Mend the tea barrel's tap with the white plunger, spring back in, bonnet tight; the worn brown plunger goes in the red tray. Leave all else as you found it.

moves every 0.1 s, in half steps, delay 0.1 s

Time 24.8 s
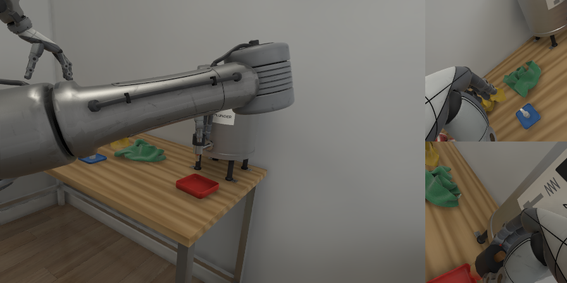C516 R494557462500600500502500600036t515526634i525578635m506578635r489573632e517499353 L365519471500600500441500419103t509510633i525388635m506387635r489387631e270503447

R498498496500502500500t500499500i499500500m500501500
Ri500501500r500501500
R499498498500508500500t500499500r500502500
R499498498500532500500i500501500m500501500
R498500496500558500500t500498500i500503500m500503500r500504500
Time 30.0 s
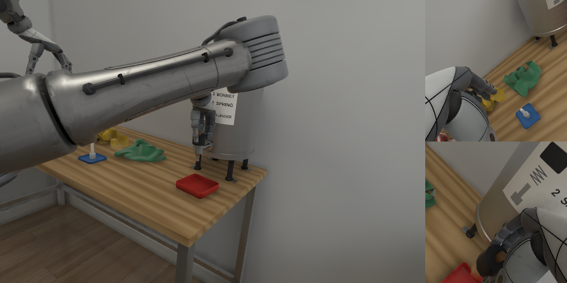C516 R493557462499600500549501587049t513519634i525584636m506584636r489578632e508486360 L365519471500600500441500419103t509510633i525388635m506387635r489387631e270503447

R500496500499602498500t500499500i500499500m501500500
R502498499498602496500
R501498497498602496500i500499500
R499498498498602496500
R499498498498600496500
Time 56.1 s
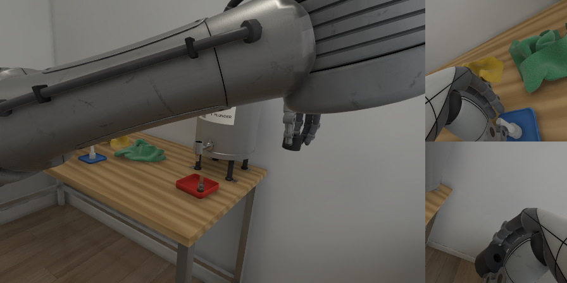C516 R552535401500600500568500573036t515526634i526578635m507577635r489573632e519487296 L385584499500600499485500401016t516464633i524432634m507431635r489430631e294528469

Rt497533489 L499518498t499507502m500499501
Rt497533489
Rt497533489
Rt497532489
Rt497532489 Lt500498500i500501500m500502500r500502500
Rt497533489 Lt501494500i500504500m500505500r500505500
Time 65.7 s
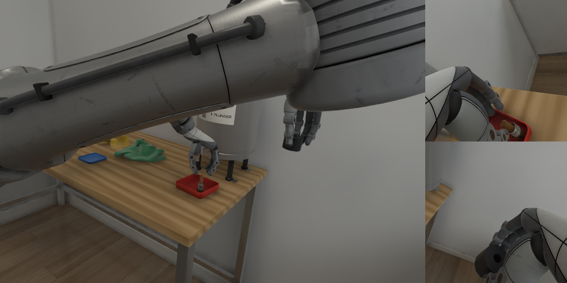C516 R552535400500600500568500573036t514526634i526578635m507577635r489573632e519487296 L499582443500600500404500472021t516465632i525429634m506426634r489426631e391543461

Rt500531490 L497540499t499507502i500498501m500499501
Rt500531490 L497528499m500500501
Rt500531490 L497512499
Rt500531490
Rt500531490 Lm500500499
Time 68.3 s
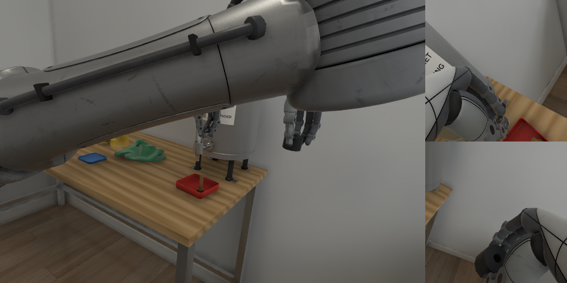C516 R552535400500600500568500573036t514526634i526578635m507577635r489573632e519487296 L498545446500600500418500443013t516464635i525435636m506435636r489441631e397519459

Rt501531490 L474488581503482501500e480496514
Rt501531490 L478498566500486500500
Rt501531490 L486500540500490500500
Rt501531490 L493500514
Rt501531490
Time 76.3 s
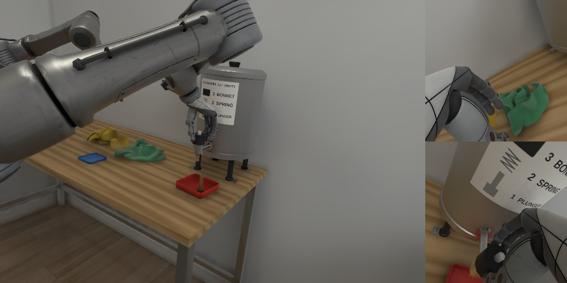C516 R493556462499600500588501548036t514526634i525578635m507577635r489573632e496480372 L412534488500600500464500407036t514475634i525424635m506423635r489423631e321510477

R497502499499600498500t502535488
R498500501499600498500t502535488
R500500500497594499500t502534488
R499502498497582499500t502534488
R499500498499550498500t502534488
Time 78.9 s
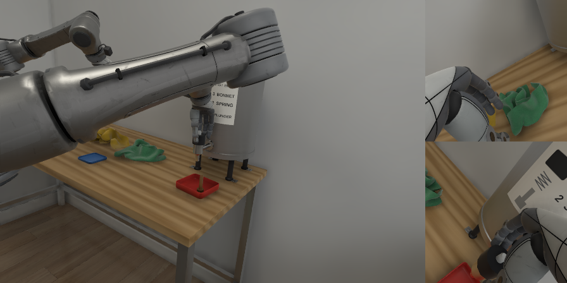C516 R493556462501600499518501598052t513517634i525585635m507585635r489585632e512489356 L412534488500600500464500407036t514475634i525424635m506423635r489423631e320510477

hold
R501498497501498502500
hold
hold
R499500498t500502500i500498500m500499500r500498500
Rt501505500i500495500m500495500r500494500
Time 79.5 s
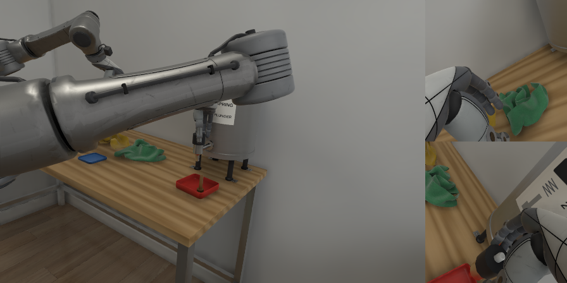C516 R494556462500600500504500600052t513517634i525585635m507585635r489585632e515496353 L412534488500600500464500407036t514475634i525424635m506423635r489423631e320510477

R499498498500502500500t501508500i500492500m500492500r500491500
R499498498t502510500i500490500m500490500r500494500
R499498498500502500500t501503500i501500500m500495500r500494500
R498498496500508500500t500506499i500496499m500498499
R498500496500530500500t502524493i498486496m500494497
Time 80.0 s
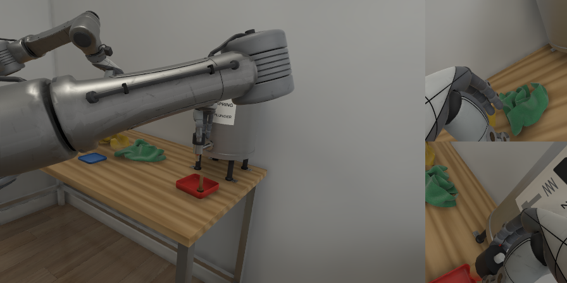C516 R494557462500600499506501600040t514523634i525579636m507578636r489575632e515495354 L412535488500600500464500407036t514475634i525424635m506423635r489423631e320510477

R496500497500556500500t504539485i497477493m499488496
R496498497500580500500t505543482i497474492m499487496
R496498500499594498500t505542483i498473492m499485496r500499500
R496498500499598498500t505542482i498472491r500498500e428452572
R497498499499598498500t504541483
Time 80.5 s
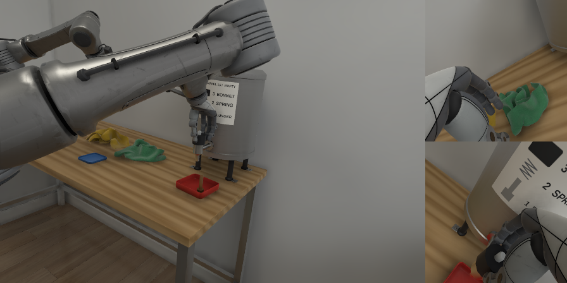C516 R493557462499600500558501581036t515526634i525578635m506578635r489573632e506483361 L412534487500600500464500407036t514475634i525424635m506423635r489423631e320510477

R498498501498600496500t504538485i497474493m500486496
R498498501498600496500t503535487i497477493m500487496
R497498499499598498500t503532489i498480495m500489497
R499498498499598498500t502529491i498482495m500490497
R500498500499592498500t501526492i499483496m500491497
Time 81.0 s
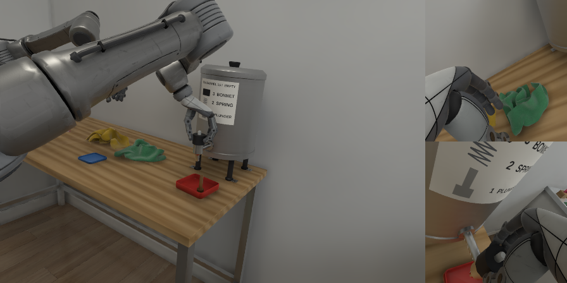C516 R493557462500600500600501493036t515526634i525578635m506578635r489572632e485483384 L412535488500600500464500407036t514475634i525424635m506423635r489423631e321510477

R499500498500582500500t501524493
R499498498500550500500t501523493i499484496
R499498498t501526492i498482496
Rt502530491i498480495m500489497
Rt502533489i498479494
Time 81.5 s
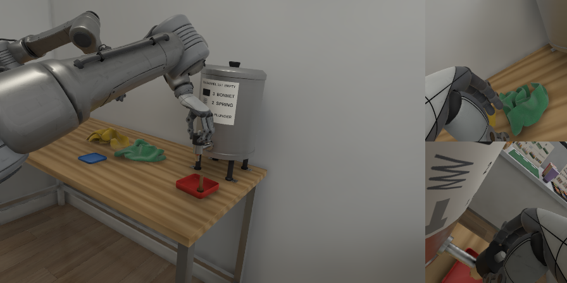C516 R493557462500600500585500447036t514525634i525578635m506578635r489572632e479489391 L412535488500600500464500407036t514475634i525424635m506423635r489423631e321510477

Rt501526493i498483496m500491498
Rt500509498i499494499m500497499
Rt500499500i499500500m499500500
R499498498500498500500i500501500m500501500r500501500
R499498498500492500500t500499500r500502500
R500500496500470500500i500501500m500501500
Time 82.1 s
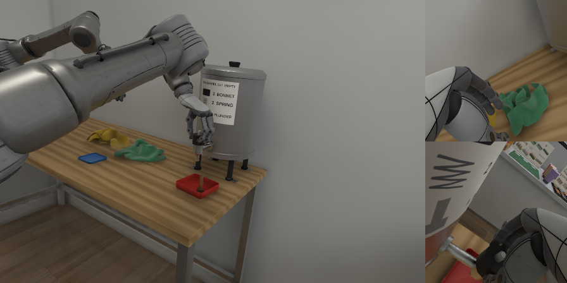C516 R493557463500600500586500449040t514524634i525580636m506580636r489572632e479489391 L412535488500600500464500407036t514475634i525424635m506423635r489423631e321510477

R500498496501442502500t500497500i500502500m500503500r500504500
R500496496501420502500t499493500i500506500m500507500r500508500
R502496495500408500500m500507499r500511500e546462443
R502498495500404500500i500502499m500503499
R500498496501402502500m500499500
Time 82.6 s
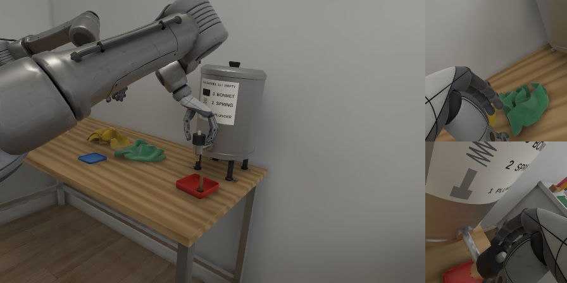C516 R493557462501600499599500512053t513517634i525586636m506587635r489583632e488481381 L412534488500600500464500407036t514475634i525424635m506423635r489423631e321510477

R502498495501402502500i500499500
R504498494501402502500
R502498495502402504500
R503500496502404504500
R505500497504410503500
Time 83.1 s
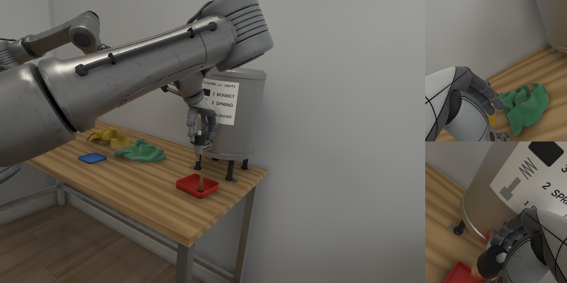C516 R493557462501600498549501587053t513517634i525585636m506585636r489585632e506482361 L412534488500600500464500407036t514475634i525424635m506423635r489423631e320510477

R505498497504420503500
R505498497504452503500
R504500498501484502500
hold
R499498498501500502500
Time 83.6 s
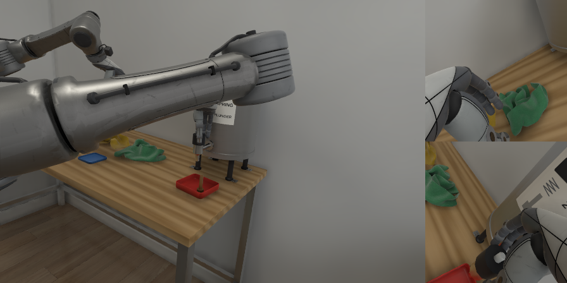C516 R493557462501600500504500600053t513517634i525585636m506585636r489585632e515496354 L412535488500600500464500407036t514475634i525424635m506423635r489423631e320510477

hold
hold
R498500496t500502500i500498500m500498500r500498500
R498498496500502500500t501505500i500494500m500494500r500494500
R498498496t501508500i500491500m500491500r500491500
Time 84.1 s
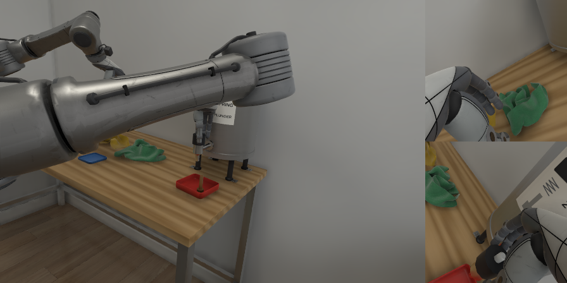C516 R493557462500600500504500600051t513517634i525584636m506584636r489584632e516496353 L412535488500600500464500407036t514475634i525424635m506423635r489423631e320510477

R499498498500502500500t502510500i500494500r500494500
R499498498500502500500t501503500i500499500m500494500r500494500
R498498496500506500500t500506499i499494499m500497499r500495500e493490508
R498500496500530500500t502524493i498485496m500492497
R498500496500558500500t504539486i497476493m500488495
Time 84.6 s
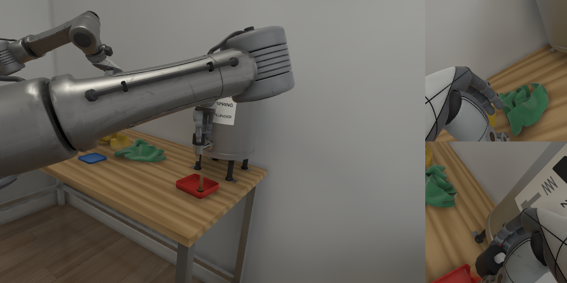C516 R493557462500600500515500599037t514524634i525578635m506578636r489573632e514492354 L412535488500600500464500407036t514475634i525424635m506423635r489423631e320510477

R496498497500580500500t505543482i497474491m500486495
R496498497499592498500t505543482i497472491m500484495
R497498499499598498500t505542482r500498500
R497498499499600498500t504540483i498472491
R497498499497600499500t504538485i498474492m500486495
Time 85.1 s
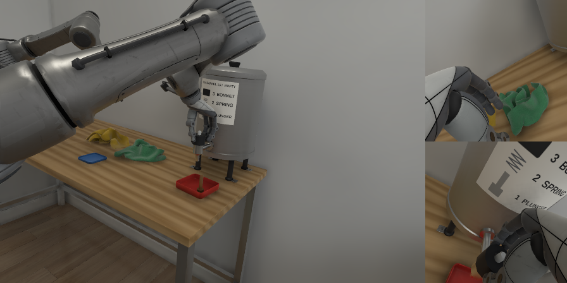C516 R493557462499600501578500562036t515526634i524578635m506577635r489571632e502480364 L412534488500600500464500407036t514475634i525424635m506423635r489423631e321510477

R497498499497600499500t503534488i498477494m500487496
R497498499499598498500t502530491i498480495m500488497e428520583
R497498499499598498500t501527492i499482496m500489497
R499498498499592498500t501524493i499483496m500490497
R499500498498580501500t501522494i498485496m500491497
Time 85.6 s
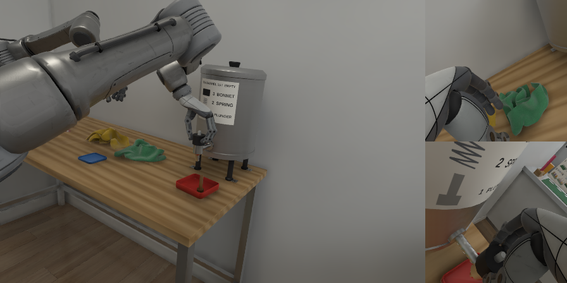C516 R493557462500600500597500475036t514525634i526578636m506578636r489570632e485482384 L412535488500600500464500407036t514475634i525424635m506423635r489423631e321510477

R497498499498550501500t501521494
Rt501525493i498483496m500490497
R498498496t502529491i498481495m500489497
Rt502532489i498478494m500488496
Rt501525493i498484496m500491497
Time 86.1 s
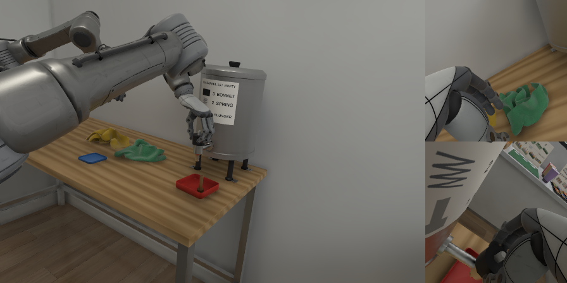C516 R493557462500600499585500447036t514525634i526578636m507578636r489570632e478489391 L412535488500600500464500407036t514475634i525424635m506423635r489423631e321510477

Rt500508498i499494499m500497499
Rt500499500i499500500m500501500
R498498496502498499500t500499500i500501500r500501500
R498498496502492499500t500499500r500502500
R498498496500470500500t500499500i500501500m500501500
R501498497500442500500t500497500i500502500m500503500r500504500
R503498496501420502500t499494500i500505499m500506499r500508500
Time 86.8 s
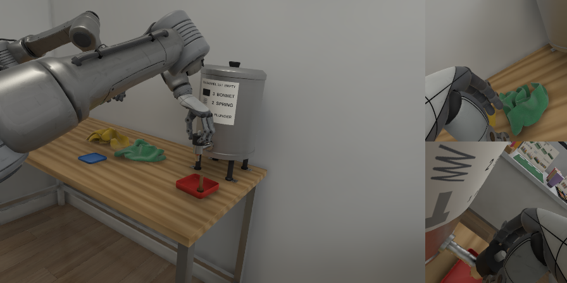C516 R493557462501600500593499462042t514523634i526581636m507580636r489572632e482484387 L412535488500600500464500407036t514475634i525424635m506423635r489423631e321510477

R502498495501408502500t499494500i499505499m500506499r500511500
R501498493500404500500i499503500m500503500r500510500
R500498496500402500500i499500500m500500501
R502498495501402502500m500499500e566502429
R502498495502402504500i500499500m500499500
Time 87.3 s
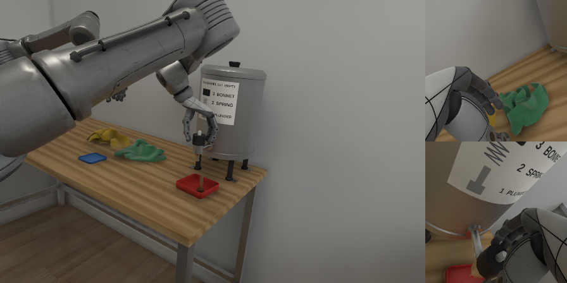C516 R493557462501600499592500539053t513517634i525586635m507586636r489585632e494479373 L412534488500600500464500407036t514475634i525424635m506423635r489423631e320510477

R503498496502402504500
R505498496501404502500
R505498496503410501500
R505498497504420503500
R505500497502452504500
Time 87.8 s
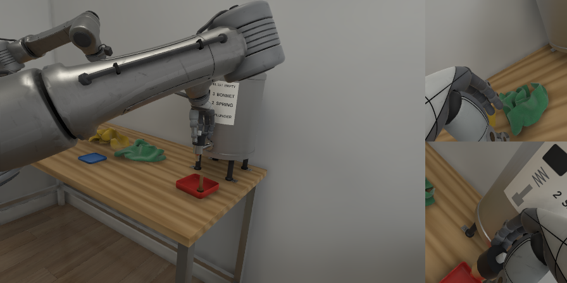C516 R493557462501600499518500598052t513516634i525585635m507585636r489585632e514492355 L412534488500600500464500407036t514475634i525424635m506423635r489423631e320510477

R505500497502484504500
hold
hold
hold
hold
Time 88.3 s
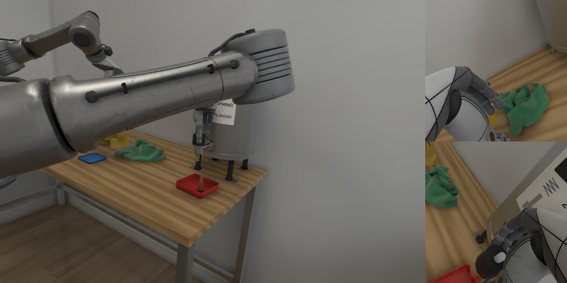C516 R493557462500600500504500600052t513516634i525585635m507585636r489585632e515495353 L412534488500600500464500407036t514475634i525424635m506423635r489423631e320510477

R499500498t501503500i500497500m500496500r500496500
Rt501507500i500493500m500492499r500493500
R499500498500502500500t502510501i500490500m500490500r500490500
Rt501509500i500495500m500495500r500494500
R498498496500502500500t500499500i500499500m500499500r500495500
R498498496500506500500t501516496i499491498m500496498
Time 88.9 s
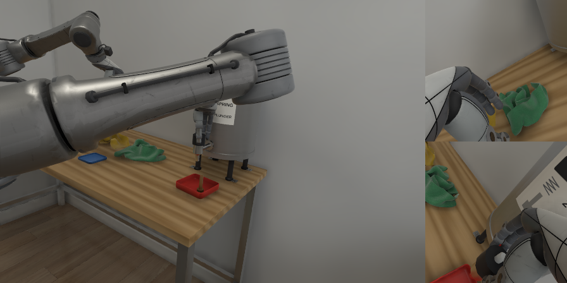C516 R493557462500600500505500600039t514523635i525578636m507578636r489576632e515495354 L412535488500600500464500407036t514475634i525424635m506423635r489423631e320510477

R498500496500530500500t503532490i498481495m500490497e481468516
R498500496499558498500t505544482i498474492m499486495
R496498497499580498500t505542483
R496498500500592500500t505543482i497472491m499484495r500497500
R496498500499598498500t505542483m500483495
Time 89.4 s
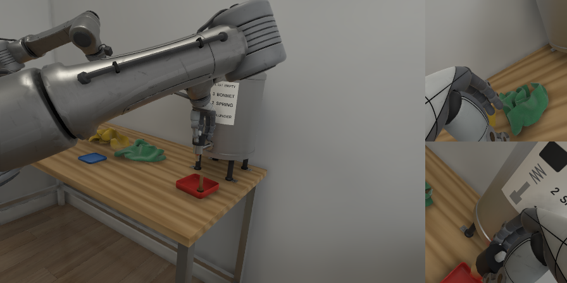C516 R493558462499600500551500586036t515526634i526578635m506578635r489573632e505482361 L412534487500600500464500407036t514475634i525424635m506423635r489423631e321510477

R497498499497598499500t504540484i497473492m500484496
R497498499499598498500t504537486i497475493m500486496
R497498499499600498500t503533488i498479494m500487496e425506584
R497498499497600499500t502529491i498481495m500489497
R497498499497598499500t502526493i498483496m500490497
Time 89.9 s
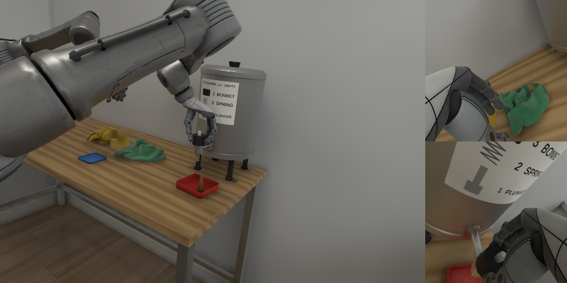C516 R493557462499600501598501520036t514525634i525577636m507577635r489570632e491478376 L412535488500600500464500407036t514475634i525424635m506423635r489423631e321510477

R497498499499592498500t501523493i498485496
R497500499500580500500t501522494m499491497
R499498498500548500500t501522494
R499498498500518500500t502527492i498482496m500489497
Rt503531490i498480495
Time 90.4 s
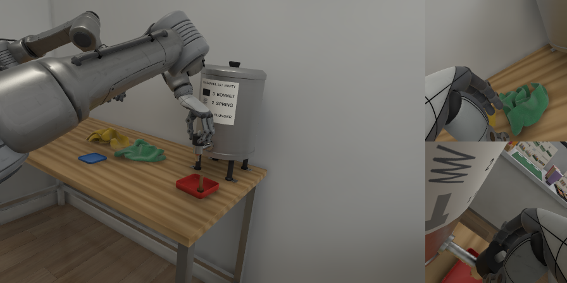C516 R493558462500600500586500449037t514525634i525577635m506578636r489570632e479488391 L412535488500600500464500407036t514475634i525424635m506423635r489423631e321510477

Rt503534489i497479494m500488496
Rt502526493i498484496m499490497
Rt500509498i499494499m500497499
R498498496500498500500t500499500i501500500m501500500
Ri500501500m500501500r500501500
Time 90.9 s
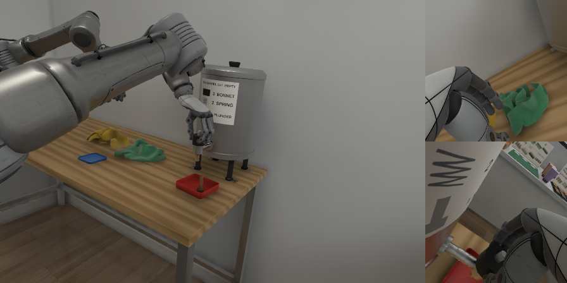C516 R493558462500600500585500447037t514525634i525578636m506578636r489570632e478489392 L412535488500600500464500407036t514475634i525424635m506423635r489423631e321510477

R499498498501492502500t500499500r500502500
R499498498501470502500t500499500i499500500m500501500
R500498496500442500500t500497500i500502500m500502500r500504500
R500498496500420500500t499494500i500505500m500506500r500508500
R500498496500408500500t499494500i500506499m500507499r500511500
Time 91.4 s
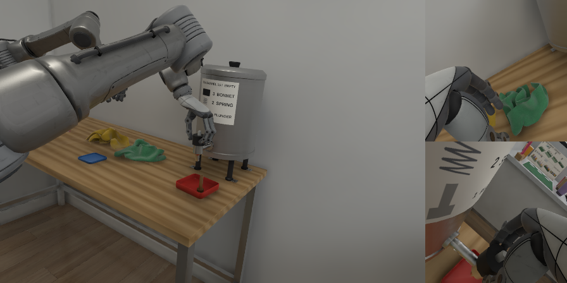C516 R493558463500600500597500476044t514522634i525582636m507582636r489574632e484482384 L412535488500600500464500407036t514475634i525424635m506423635r489423631e321510477

R502498495501404502500i500503499m500503499r500510500
R502498495501402502500i499500500m500499500e562484431
R502498495501402502500i500499500m500498500
R502498495501402502500i500499500
R502498495501402502500
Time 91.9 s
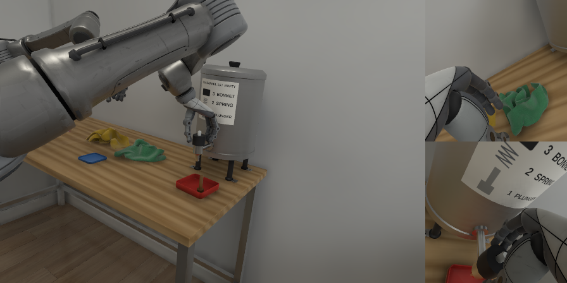C516 R493558462501600499583500556052t513517634i525585635m507585635r489585632e497478369 L412534488500600500464500407036t514475634i525424635m506423635r489423631e320510477

R503498496502404504500
R505500497502408504500
R507500497504420503500
R505498497504452503500
hold
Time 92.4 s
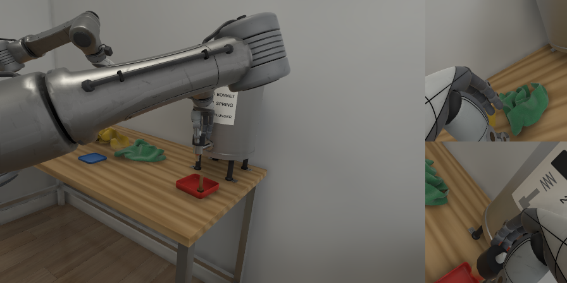C516 R493557462501600499511501599052t513516634i525585635m507585635r489586632e514492355 L412535488500600500464500407036t514475634i525424635m506423635r489423631e320510477

R499500498501498502500
R499498498
hold
Rt500502500i500498500m500498500r500498500
Rt501505500i500495500m500495500r500494500
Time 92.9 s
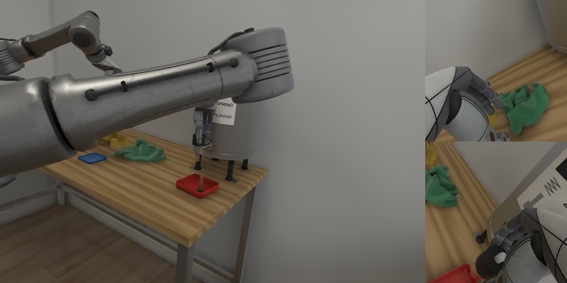C516 R493557462500600500504500600052t513516634i525585635m507585635r489586632e515495354 L412534488500600500464500407036t514475634i525424635m506423635r489423631e320510477

R498498496500502500500t501508500i500492500m500492500r500491500
Rt502510500i500490500r500494500
R499498498500502500500t501504500i500495500m500495500r500494500
Rt500506499i499496499m500497499r500496500
R498498496500506500500t502524494i498487497m500493498
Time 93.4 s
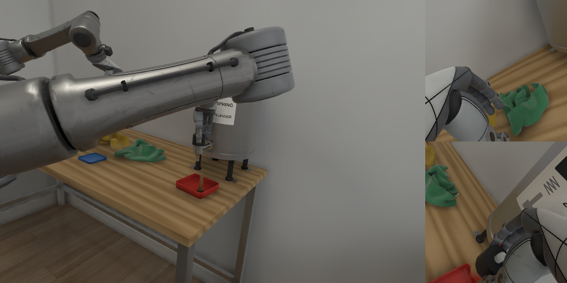C516 R493557462500600500505500600039t514523634i525578636m507578636r489577632e515495354 L412535488500600500464500407036t514475634i525424635m506423635r489423631e320510477

R498498496500530500500t504540485i498478493m499488496
R498498496500558500500t505544482i498475492m499486495e464444526
R496498497500580500500t505544482i497473491m499484495r500499500
R496498500499592498500t505543482i497472491m500484495r500497500
R496498500499598498500t504541483i497473491
